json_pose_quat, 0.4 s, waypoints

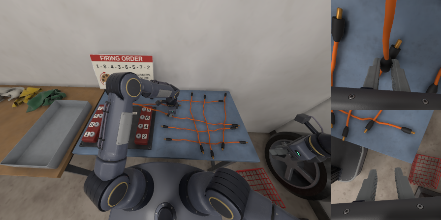R 210 -447 241, 19 9 -98, 41 -91 0, 28. L 510 -13 39, 0 0 -100, 99 15 0, 17. Base. Head 3 53. Camera 46 2 701, 60 3 -80, 5 -100 0
{"right": {"position": [0.210, -0.447, 0.241], "rotation": [0.022, -0.972, -0.211, -0.104], "gripper": 0.028}, "left": {"position": [0.510, -0.013, 0.039], "rotation": [0.001, -0.652, -0.758, 0.001], "gripper": 0.017}, "base": [0.000, 0.000, 0.000], "head": [0.049, 0.921]}

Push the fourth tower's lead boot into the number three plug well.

{"left": {"position": [0.482, 0.070, 0.159], "rotation": [0.053, -0.798, -0.596, -0.074], "gripper": 0.000}}
